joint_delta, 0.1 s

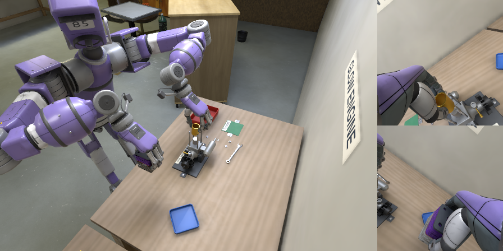R joints 118 54 -80 125 66 -81 61, 484 -136 227, 0 0 -100, 98 17 0, 50, tips 16 13 124, 21 79 125, 4 79 126, -12 79 122. L joints 133 42 -105 123 62 -82 95, 490 108 187, -1 0 -100, -98 -17 1, 30, tips 14 -29 124, 22 -68 127, 4 -80 125, -12 -80 122. Torso joints 441. Base. Camera 876 -425 796, -46 58 -68, 79 61 -1

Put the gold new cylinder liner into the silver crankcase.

R501500501500502499499485t500527494i499485497m501493498r500496500 L489497478503475514518485t502488497i499510498m500500500r500499500 B500500500
